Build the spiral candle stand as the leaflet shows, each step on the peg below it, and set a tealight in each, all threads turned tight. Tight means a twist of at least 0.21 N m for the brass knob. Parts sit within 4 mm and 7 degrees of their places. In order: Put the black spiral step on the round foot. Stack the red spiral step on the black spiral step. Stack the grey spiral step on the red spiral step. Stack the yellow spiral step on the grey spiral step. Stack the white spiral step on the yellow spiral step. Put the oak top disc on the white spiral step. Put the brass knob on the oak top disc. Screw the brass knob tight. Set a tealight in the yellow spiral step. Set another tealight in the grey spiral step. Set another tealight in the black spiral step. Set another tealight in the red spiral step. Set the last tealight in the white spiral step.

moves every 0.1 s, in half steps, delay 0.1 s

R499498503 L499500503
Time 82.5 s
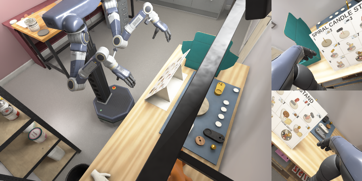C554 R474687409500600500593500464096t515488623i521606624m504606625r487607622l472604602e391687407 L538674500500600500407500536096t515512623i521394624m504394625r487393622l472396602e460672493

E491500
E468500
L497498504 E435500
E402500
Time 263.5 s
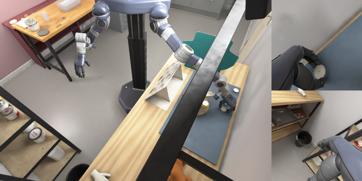C554 R394701451500600500478500402096t515488623i521606624m504606625r487607622l472604602e380701532 L645744384500600500424500565032t514479624i524432626m506432625r490460561l479460555e566658437

hold
Lr499499498
Lt501492499l500500499
L499496503r500499498
Lm500503499
Lr500499499
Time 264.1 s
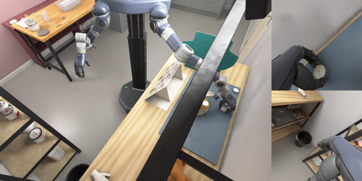C554 R394701451500600500478500402096t515488623i521606624m504606625r487607622l472604602e380701532 L645743384500600500424500565032t515479624i524432626m506432625r490458558l478459553e566658437

Ll500499499
hold
L497490503t501491499i499506499r500499499
L497476503
L496454510498496501500
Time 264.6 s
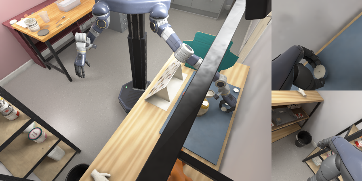C554 R394701451500600500478500402096t515488623i521606624m504606625r487607622l472604602e380701532 L645742384500600500424500565032t515479624i524432626m506432625r490457557l478458552e566657437

L490432528499486503500t501491498l500500499e467434479
L477418549499474503500r500500499e448416474
L465418568498462505500
L455424579497452508500
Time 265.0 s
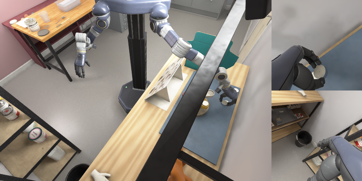C554 R394701450500600500478500402096t515488623i521606624m504606625r487607622l472604602e380701531 L641728391498600498416499553032t515479624i524432626m506432625r490457556l478458551e559643433

L444438586497446510500
L432458578497442508500e404474488
L421482565497440508500e395498491
L408500551494440507500e386524495
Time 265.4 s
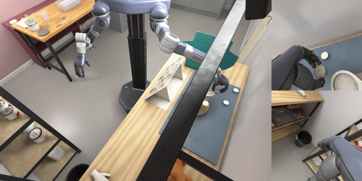C554 R394701451500600500478500402096t515488623i521606624m504606625r487607622l472604602e380701531 L630717406494600494402496521032t515479624i524432626m506432625r490457556l478458551e539631429

L397512538494440507500e378544503
L398522527493444505500e388550512
L408532518495452504500e405554517
Re498500496 L435534511497466503500e437544515
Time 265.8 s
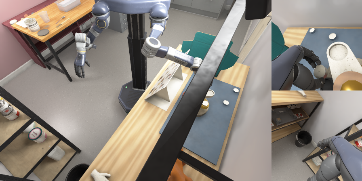C554 R394702451500600500478500402096t515488623i521606624m504606625r487607622l472604602e380701532 L606720414495599485404491473032t515479624i524432626m506432625r490457556l478458551e514638430

L470532506498482501500e473532507
L491524504e494518502
hold
L501502502501500502500
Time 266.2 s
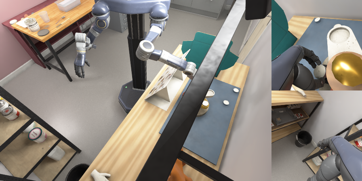C554 R394701451500600500478500402096t515488623i521606624m504606625r487607622l472604602e380701531 L600726415496598483408490462032t515479624i524432626m506432625r490457556l478458551e506645433

hold
hold
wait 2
L502500499
hold
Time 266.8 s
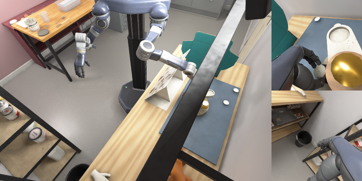C554 R394702451500600500478500402096t515488623i521606624m504606625r487607622l472604602e380701532 L600726415495598483408489462032t515479624i524432626m506432625r490457556l478458551e506645432

L503500501
hold
hold
hold
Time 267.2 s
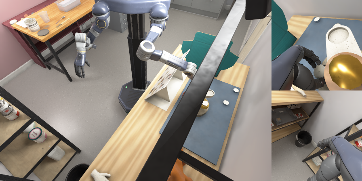C554 R394702451500600500478500402096t515488623i521606624m504606625r487607622l472604602e380701532 L600726415495598483408489462032t515479624i524432626m506432625r490457556l478458551e507645432

Le506476498
Re497500497 Le520452496
R501500502 Le524444496
Le525452498
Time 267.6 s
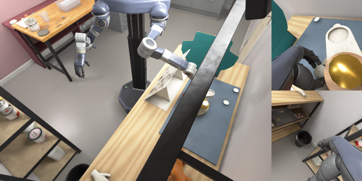C554 R394702451500600500478500402096t515488623i521606624m504606625r487607622l472604602e381701532 L600726415495598483408489462032t515479624i524432626m506432625r490457556l478458551e509640432

Lt500492499i499507498m500502500e528452499
Le524460501
hold
hold
